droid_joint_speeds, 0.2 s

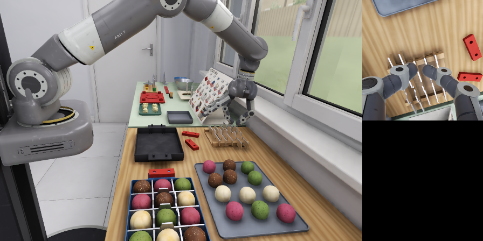R joints 16 49 24 71 -39 81 -160, 712 -8 148, -8 5 -100, -82 57 10, 7, tips 0 -20 175, 30 124 158, 0 10 176, -30 124 158. Torso joints 680. Base. Camera 152 -659 462, 40 84 -37, 91 -42 5

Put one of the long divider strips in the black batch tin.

[-0.31, 0.44, -0.01, -0.64, -0.21, 0.31, -0.35, 1.00, 0.000, 0.006, -0.002, 0.000, 0.000, 0.000, 0.000, 0.000, 0.000, 0.000, 0.000, 0.000, 0.000, 0.000, 0.000, 0.00]
